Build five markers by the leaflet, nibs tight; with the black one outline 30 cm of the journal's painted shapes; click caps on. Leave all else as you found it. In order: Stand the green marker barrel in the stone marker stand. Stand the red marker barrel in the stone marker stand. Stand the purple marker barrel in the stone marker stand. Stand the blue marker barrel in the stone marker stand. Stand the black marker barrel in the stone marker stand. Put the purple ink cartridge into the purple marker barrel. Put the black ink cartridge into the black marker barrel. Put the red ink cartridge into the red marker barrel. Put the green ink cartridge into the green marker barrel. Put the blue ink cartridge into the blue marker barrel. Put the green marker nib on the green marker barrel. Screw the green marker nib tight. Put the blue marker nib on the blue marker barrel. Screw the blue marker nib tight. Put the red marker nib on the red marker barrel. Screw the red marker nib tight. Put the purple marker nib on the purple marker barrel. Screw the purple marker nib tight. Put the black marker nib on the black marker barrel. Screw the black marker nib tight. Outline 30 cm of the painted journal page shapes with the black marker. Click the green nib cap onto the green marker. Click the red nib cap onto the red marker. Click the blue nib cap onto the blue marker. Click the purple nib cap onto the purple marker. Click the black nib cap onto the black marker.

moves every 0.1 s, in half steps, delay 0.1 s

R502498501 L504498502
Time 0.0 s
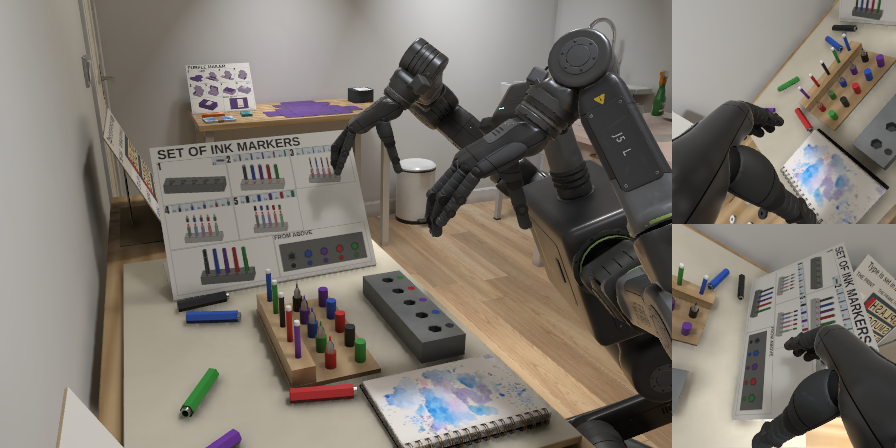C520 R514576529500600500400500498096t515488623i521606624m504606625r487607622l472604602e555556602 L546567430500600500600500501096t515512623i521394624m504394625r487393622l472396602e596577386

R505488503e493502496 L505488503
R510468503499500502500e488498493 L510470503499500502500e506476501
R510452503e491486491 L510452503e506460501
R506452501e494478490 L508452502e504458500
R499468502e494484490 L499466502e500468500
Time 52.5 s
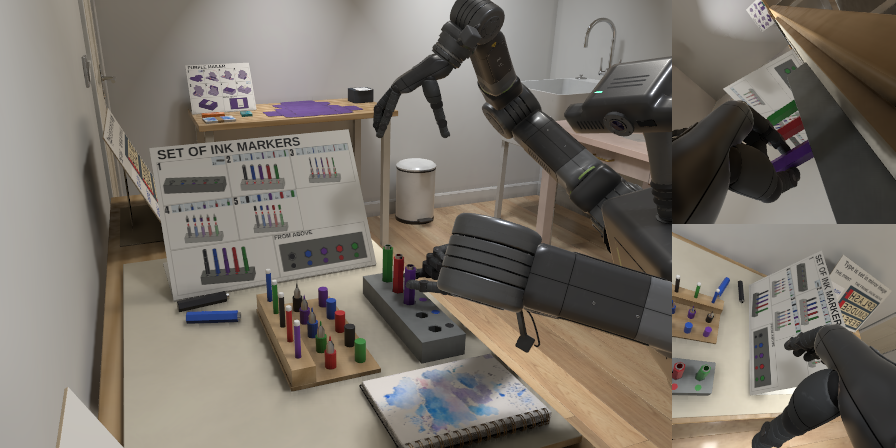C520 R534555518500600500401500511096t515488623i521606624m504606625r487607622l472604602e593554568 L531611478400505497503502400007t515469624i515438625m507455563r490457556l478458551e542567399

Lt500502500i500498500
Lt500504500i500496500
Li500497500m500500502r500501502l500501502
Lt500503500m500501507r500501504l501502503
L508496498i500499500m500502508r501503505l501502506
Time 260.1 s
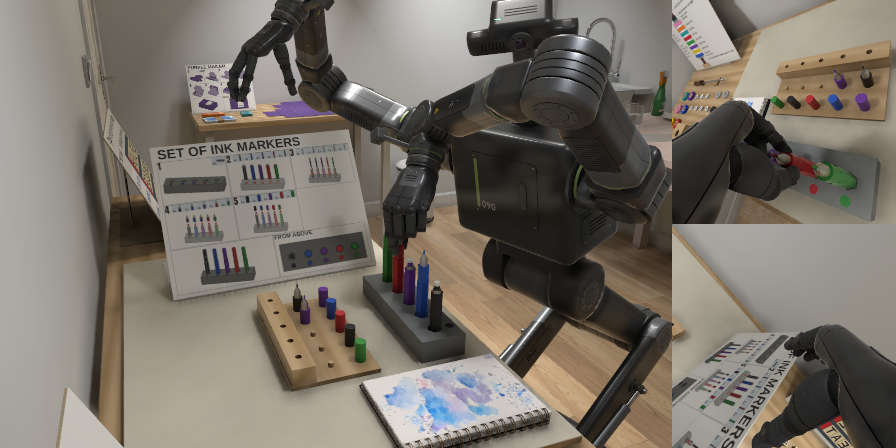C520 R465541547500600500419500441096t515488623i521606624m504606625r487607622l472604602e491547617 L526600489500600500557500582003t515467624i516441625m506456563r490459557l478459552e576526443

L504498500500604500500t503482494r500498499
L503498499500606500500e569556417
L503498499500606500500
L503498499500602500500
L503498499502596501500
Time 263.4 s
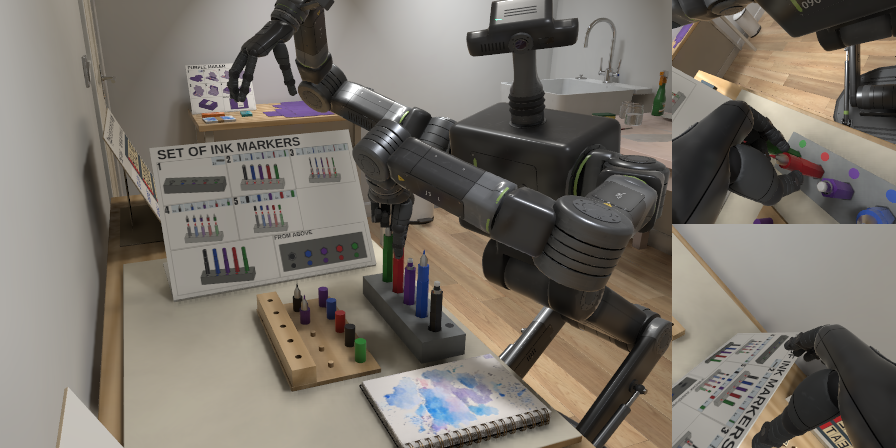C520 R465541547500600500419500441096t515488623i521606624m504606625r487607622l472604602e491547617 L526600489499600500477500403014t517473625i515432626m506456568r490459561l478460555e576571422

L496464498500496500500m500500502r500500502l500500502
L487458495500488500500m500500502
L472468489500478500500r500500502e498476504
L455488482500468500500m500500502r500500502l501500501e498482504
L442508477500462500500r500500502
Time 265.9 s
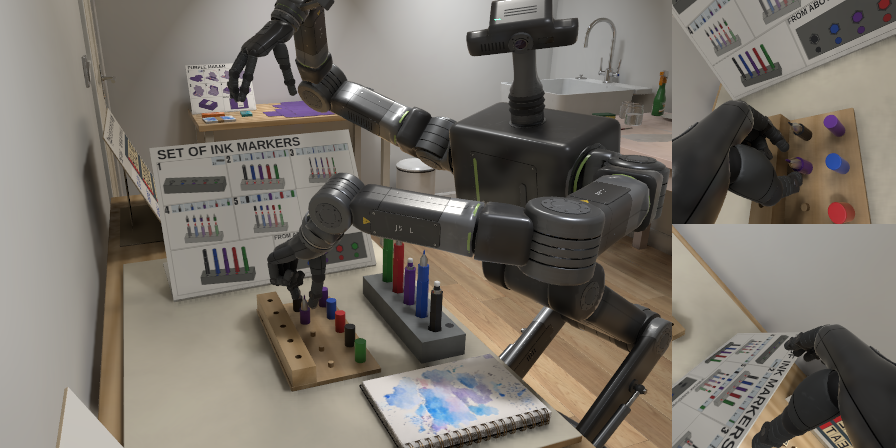C520 R465541547500600500419500441096t515488623i521606624m504606625r487607622l472604602e491547617 L484617475500600500570500429015t516474625i515432625m507456574r490459566l479461560e571572426

L504532500t499491500i500507500
L502524501t500489500i501511501
L502514501t500495500
Li500501500
Lt501493497i501506497m500501499r500500499l500500499
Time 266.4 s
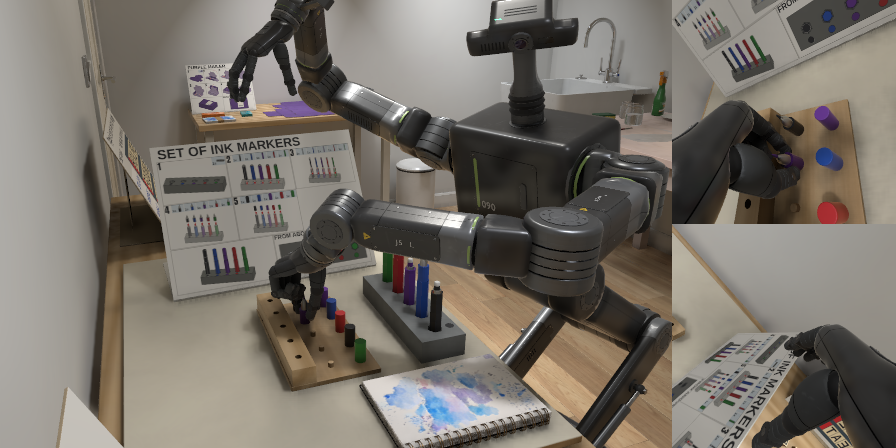C520 R465541547500600500419500441096t515488623i521606624m504606625r487607622l472604602e491547617 L484623475499600500570500428005t515468625i515439627m507456574r490459566l479461560e571575425

Lt502486495i502511495m500500497r500500497l501500497
L503498499t502482494i503516494
Lm500500497r500500497
Li502516494m500500497r500500497l501500497
Lm500500497
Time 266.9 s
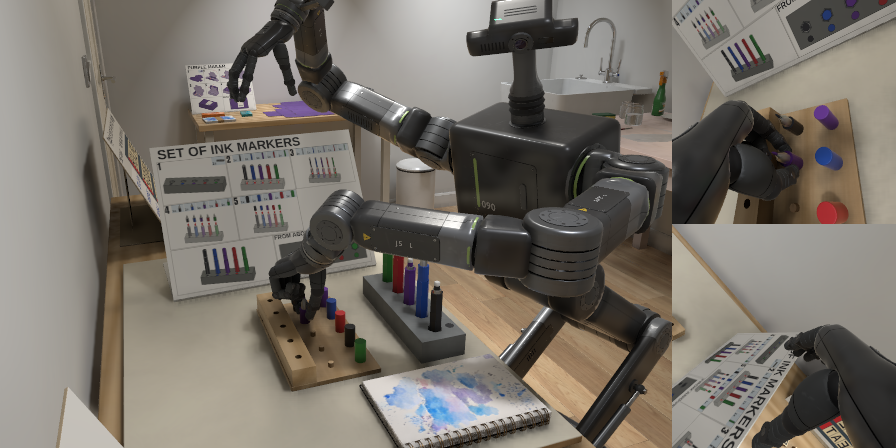C520 R465541547500600500419500441096t515488623i521606624m504606625r487607622l472604602e491547617 L484623475500600500570500428003t515465624i516439625m507456571r490460563l479461557e571575425

Lm500500497r500500497
L503496499m500500497r500500497l500500498
hold
Lm500500497r500499497l500499498
hold
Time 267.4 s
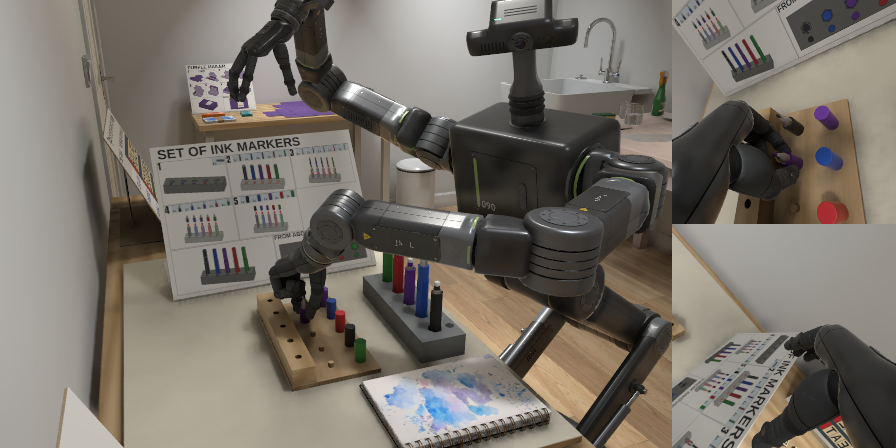C520 R465541547500600500419500441096t515488623i521606624m504606625r487607622l472604602e491547617 L484623475499600500570500428003t515466624i515439625m507456567r491460559l479461553e571575425

Lm500500497r499499498l500499499
hold
L504490500
L504478500m500499499r500499499l500499499
L506464501500496500500
L513458501500486500500e511466492
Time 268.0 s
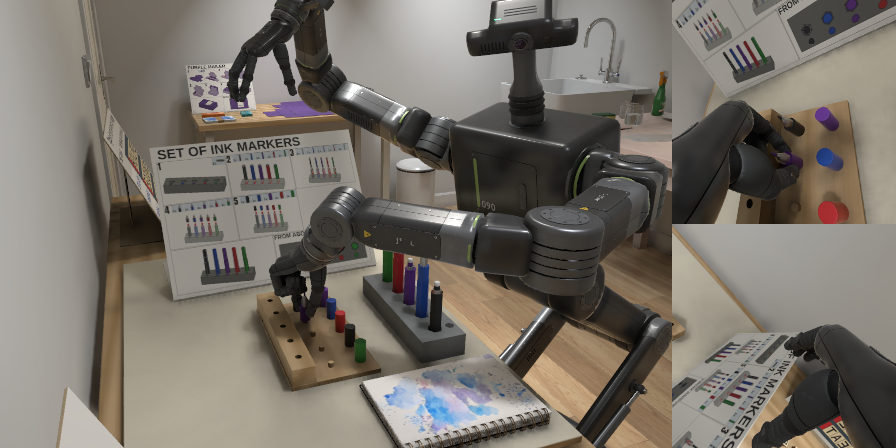C520 R465541547500600500419500441096t515488623i521606624m504606625r487607622l472604602e491547617 L485621475499600500570500428003t515466624i515439625m507455563r490459557l479460552e571574425

L524454502500478500500
L538452501500470500500
L548454504500464500500
L554456502500462500500
L555458503500462500500
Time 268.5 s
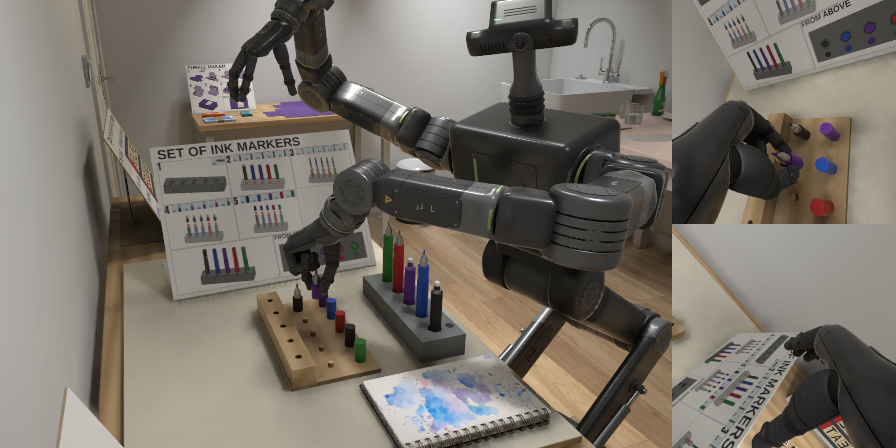C520 R465541547500600500419500441096t515488623i521606624m504606625r487607622l472604602e491547617 L491610475500600499583500444003t515466624i515439625m507455563r490458556l478459551e578564421

L555458503501462498500
L557460504501462498500e539450492
L559462505501462498500e536448497
L560464503500460500500
L560464503500460500500
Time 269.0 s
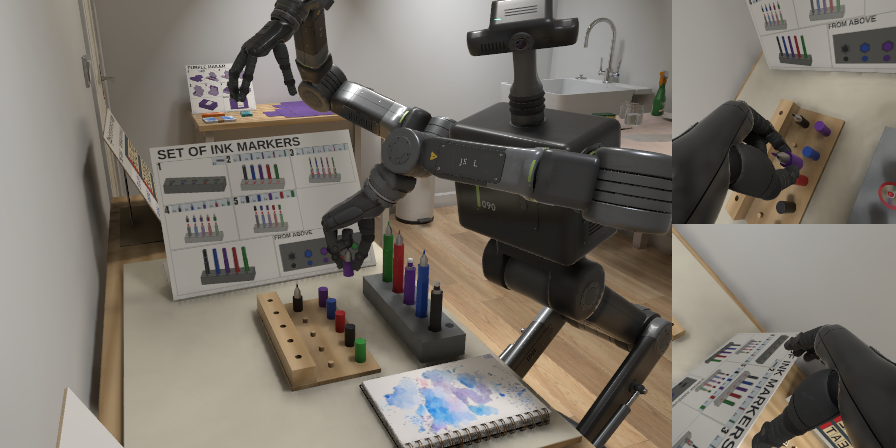C520 R465541547500600500419500441096t515488623i521606624m504606625r487607622l472604602e491547617 L505601476500600500597500474003t515466624i515439625m507455563r490458556l478459551e589552418

L560466503500462500500
L562468504501462498500
L562470504501462498500
L562474504500464500500
L555482503500468500500
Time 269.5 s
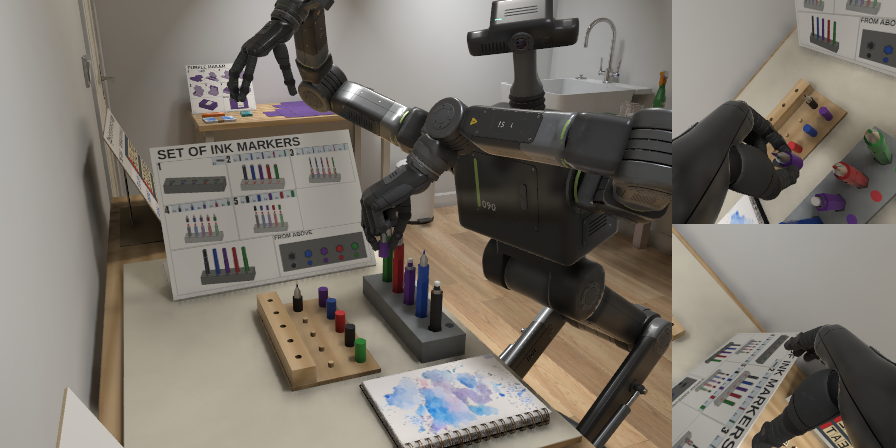C520 R465541547500600500419500441096t515488623i521606624m504606625r487607622l472604602e491547617 L520593477500600500600500508003t515466624i515439625m507455563r490458556l478459551e597542418

L546492503501472498500
L533504502499480497500
L519514503499488497500e497490505
L508516502e494498503
L504508500500498500500e500498500
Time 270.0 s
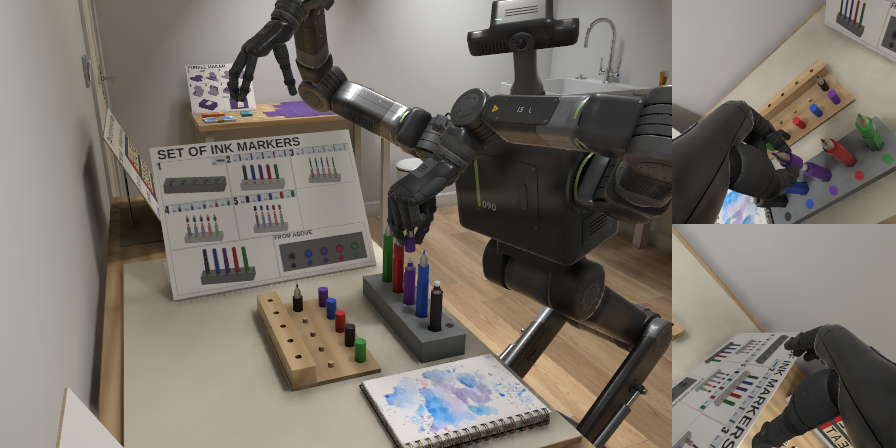C520 R465541547500600500419500441096t515488623i521606624m504606625r487607622l472604602e491547617 L530592478500600500596500529003t515466624i515439625m507455563r490458556l478459551e599537420

hold
hold
hold
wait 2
L501500498
hold
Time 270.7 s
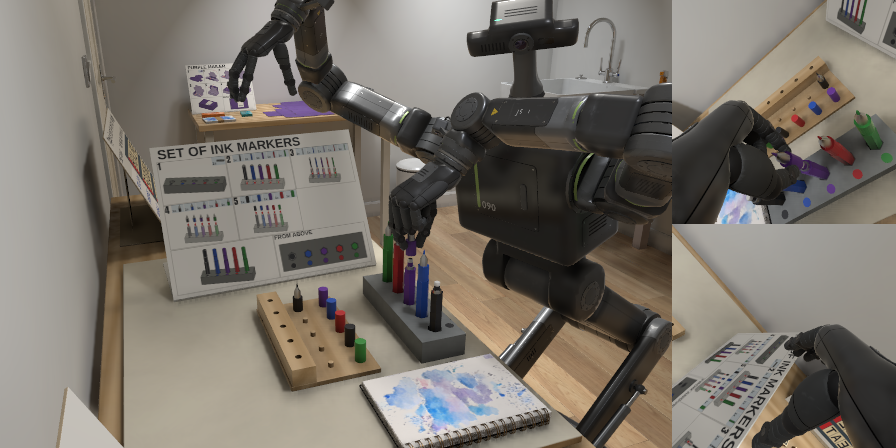C520 R465541547500600500419500441096t515488623i521606624m504606625r487607622l472604602e491547617 L530593478500600500595500530003t515466624i515439625m507455563r490458556l478459551e599537420

hold
hold
L503500499
hold
L503504499
L503506499
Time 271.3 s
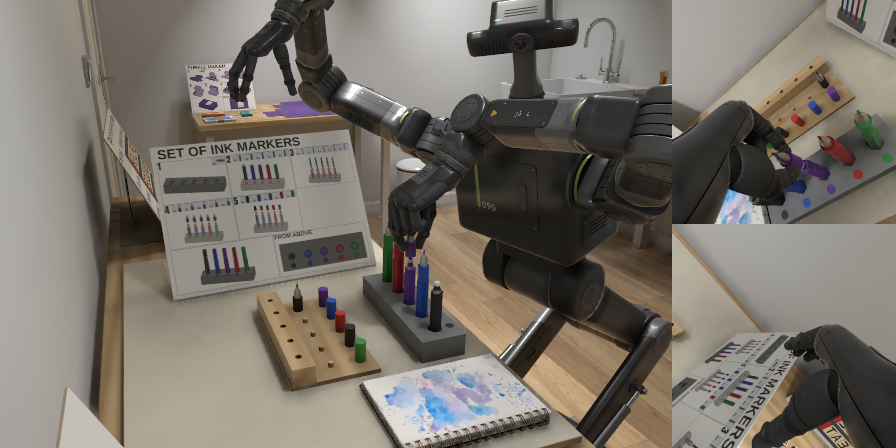C520 R465541547500600500419500441096t515488623i521606624m504606625r487607622l472604602e491547617 L530594478500600500595500530003t515466624i515439625m507455563r490458556l478459551e599537420

L503508499
L503508499
L503508499
L503508499
L503506499
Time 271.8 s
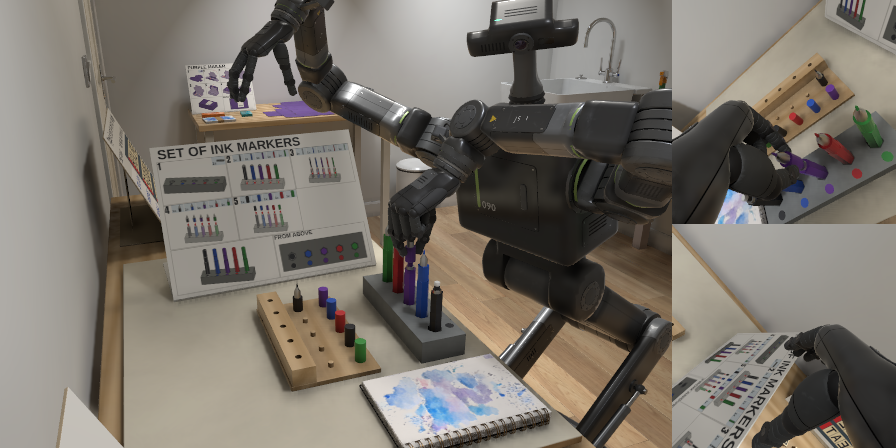C520 R465541547500600500419500441096t515488623i521606624m504606625r487607622l472604602e491547617 L530596478500600500595500530003t515466624i515439625m507455563r490458556l478459551e598538420

L503506499
L502508501
L502508501
L503506499
hold
